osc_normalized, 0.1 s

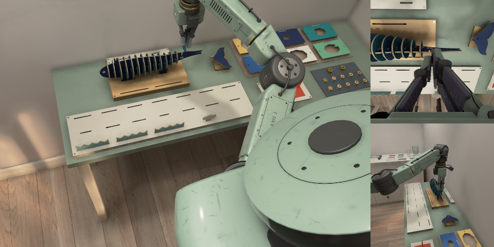R 811 -68 157, 0 -1 -100, -1 -100 1, 2. Base. Camera 48 266 971, 47 -24 -85, -31 -94 9

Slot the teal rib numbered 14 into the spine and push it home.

[0.004, 0.000, -0.016, 0.000, 0.000, 0.000, 1.00, 0.000, 0.000, 0.000]
